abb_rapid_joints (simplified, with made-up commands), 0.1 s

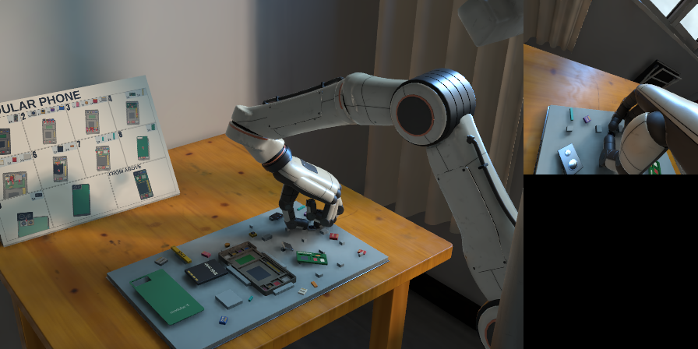R joints -23 28 88 -62 109 101, 580 98 761, 0 0 -100, -30 -96 0, 1, tips 24 50 155, 26 82 157, 9 62 95, -14 57 85, -30 57 77. Torso joints 283. Camera -494 671 1511, 82 -35 -45, -39 -92 0
MoveAbsJ [-23.1,28.0,88.0,-62.3,109.5,101.3], v10, fine, tool0;
g_MoveTo 0.7;
Set_thumb [24.5,50.2,154.7];
Set_index [26.0,82.4,156.7];
Set_middle [8.9,61.8,95.0];
Set_ring [-13.6,57.4,85.0];
Set_little [-29.7,56.8,76.6];
Set_torso [283.4];

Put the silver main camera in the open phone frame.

MoveAbsJ [-23.2,27.6,87.6,-62.8,110.6,100.5], v30, fine, tool0;
g_MoveTo 0.0;
Set_thumb [25.4,55.9,152.6];
Set_index [26.8,77.3,154.6];
Set_middle [8.9,61.8,91.0];
Set_ring [-14.6,58.4,81.1];
Set_little [-29.7,57.8,73.6];
